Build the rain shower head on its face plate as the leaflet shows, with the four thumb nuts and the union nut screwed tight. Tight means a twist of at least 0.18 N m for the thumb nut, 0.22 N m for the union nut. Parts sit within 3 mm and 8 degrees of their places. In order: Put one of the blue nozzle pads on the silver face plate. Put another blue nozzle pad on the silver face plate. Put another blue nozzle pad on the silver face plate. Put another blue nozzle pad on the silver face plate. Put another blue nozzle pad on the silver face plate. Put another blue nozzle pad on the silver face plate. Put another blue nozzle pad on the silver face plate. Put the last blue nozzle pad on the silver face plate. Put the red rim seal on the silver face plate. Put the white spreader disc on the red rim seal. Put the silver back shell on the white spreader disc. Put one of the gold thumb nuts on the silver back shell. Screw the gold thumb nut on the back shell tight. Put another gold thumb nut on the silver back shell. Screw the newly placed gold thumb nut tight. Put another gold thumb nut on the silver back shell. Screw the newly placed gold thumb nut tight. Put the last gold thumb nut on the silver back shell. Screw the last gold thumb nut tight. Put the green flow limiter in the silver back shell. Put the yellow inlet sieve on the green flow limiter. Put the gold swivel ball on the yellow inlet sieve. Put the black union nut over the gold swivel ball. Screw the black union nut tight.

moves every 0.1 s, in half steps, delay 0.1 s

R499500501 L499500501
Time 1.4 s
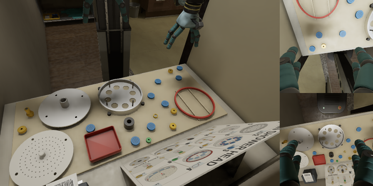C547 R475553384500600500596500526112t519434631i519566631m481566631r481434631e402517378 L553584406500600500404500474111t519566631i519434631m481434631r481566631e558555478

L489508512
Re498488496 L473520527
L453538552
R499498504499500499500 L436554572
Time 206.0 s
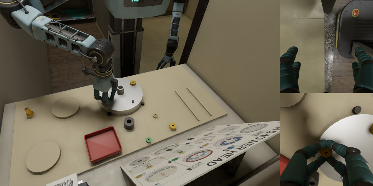C547 R475624353500600500549500587000t519495631i519507631m481505630r481493630e406552379 L567694502500600500409500458111t519566631i519434631m481434631r481566631e570571536

R500502500500648500500e499502501
R499502501501648499500
R499502501501648499500
R499502501501648499500
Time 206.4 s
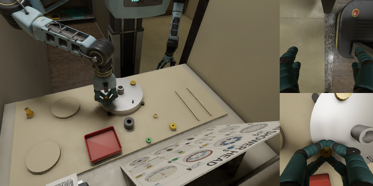C547 R475624353500600500598500518000t519495631i519507631m481505630r481493630e406552380 L568694502500600500409500458111t519566631i519434631m481434631r481566631e570570536

R499502501500648500500
R500502503500648500500
R500502503500648500500
R500502503501648499500e503502500
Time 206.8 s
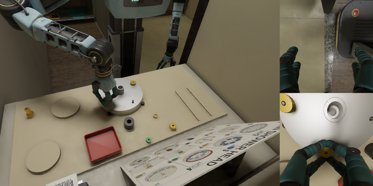C547 R475624353500600500576500435000t519495631i519507631m481505630r481493630e406553380 L568694502500600500409500458111t519566631i519434631m481434631r481566631e570570536

R500502503501648499500
R500502503501648499500
R500502503500648500500
R500502503500648500500
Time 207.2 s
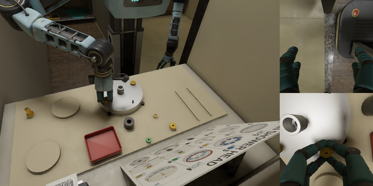C547 R475624353501600500498500400000t519495631i519507631m481506630r481493630e405554381 L567694502500600500409500458111t519566631i519434631m481434631r481566631e570570536

R500502503500648500500
R501502501500648500500
R501502501500648500500e504504498
R501502501500640500500
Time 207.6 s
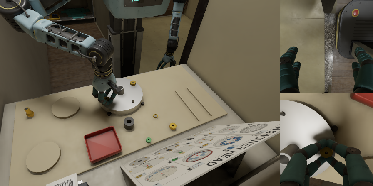C547 R475624353500600499422500438000t519495631i519507631m481506630r481493630e405556381 L567694502500600500409500458111t519566631i519434631m481434631r481566631e570570536

R501502501500600500500
R501502501500554500500
hold
hold
